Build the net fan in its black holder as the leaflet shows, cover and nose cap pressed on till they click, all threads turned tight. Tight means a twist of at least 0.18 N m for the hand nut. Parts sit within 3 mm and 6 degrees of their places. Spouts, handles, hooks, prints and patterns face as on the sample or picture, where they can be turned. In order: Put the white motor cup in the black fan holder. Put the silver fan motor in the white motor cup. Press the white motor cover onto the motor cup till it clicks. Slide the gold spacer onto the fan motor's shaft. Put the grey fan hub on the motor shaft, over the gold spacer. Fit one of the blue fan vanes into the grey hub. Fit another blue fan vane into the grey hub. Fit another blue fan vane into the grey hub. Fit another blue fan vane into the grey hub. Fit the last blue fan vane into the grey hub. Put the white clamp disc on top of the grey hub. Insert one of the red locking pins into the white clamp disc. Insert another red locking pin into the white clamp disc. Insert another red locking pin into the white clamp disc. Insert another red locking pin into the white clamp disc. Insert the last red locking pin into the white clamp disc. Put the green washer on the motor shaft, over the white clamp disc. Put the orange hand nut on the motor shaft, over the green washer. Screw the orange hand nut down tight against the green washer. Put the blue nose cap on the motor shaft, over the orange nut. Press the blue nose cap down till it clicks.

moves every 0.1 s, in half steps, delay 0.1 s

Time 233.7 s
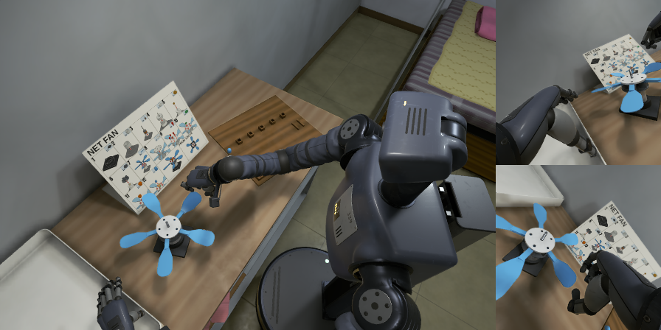C555 R472726385500600508403498522020t517523607i517572608m506543574r490540566l479540559e544725420 L426732302490582556560550438096t515512623i521394624m504394625r487393622l472396602e519700237

R573530572502472499500
R574530574502472499500t500502500
R574530574502472499500t500503500
R574528574502472499500t500501499i500498499e629470572
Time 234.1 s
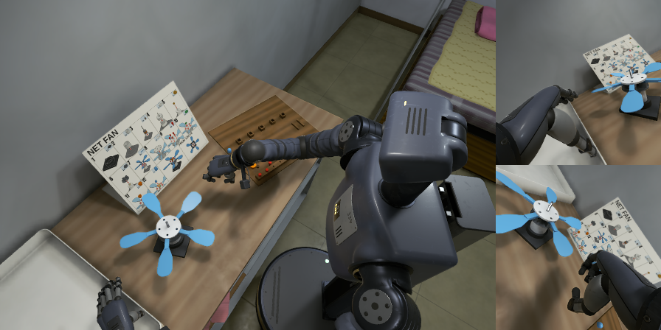C555 R485731399498600509400498504017t517524607i518567608m506543574r490540566l479540559e567726439 L426732302490582556560550438096t515512623i521394624m504394625r487393622l472396602e519700237

R575528573502472499500t500503498i500495498m500500498r500500498l500500498e635458562
R574528571502472499500t500500499i500499500m501500500r500500499l500499500e636442559
R576528570502472499500t500503500i500497500m500500499r500500499l500500499e634428551
R576528570501472502500t500500501i499502501m500500501r500500501l500500501e630420535
